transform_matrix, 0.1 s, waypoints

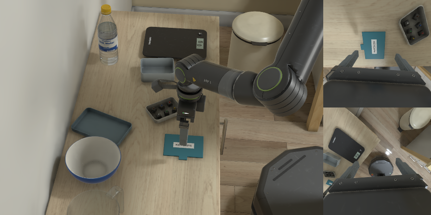R 599 26 277, 0 0 -100, 0 -100 0, 110. L 240 532 74, 0 0 -100, 63 -77 0, 110. Camera -496 1286 1172, 53 -48 -70, -65 -76 2
right matrix: 1.000 -0.001 -0.002 0.599 -0.001 -1.000 -0.002 0.026 -0.002 0.002 -1.000 0.277; gripper: 0.110
left matrix: 0.775 0.632 0.003 0.240 0.632 -0.775 0.001 0.532 0.003 0.001 -1.000 0.074; gripper: 0.110

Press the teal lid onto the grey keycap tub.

right matrix: 1.000 -0.001 -0.001 0.599 -0.001 -1.000 -0.001 0.026 -0.001 0.001 -1.000 0.278
left matrix: 0.713 0.701 0.002 0.232 0.701 -0.713 -0.002 0.547 0.000 0.003 -1.000 0.071
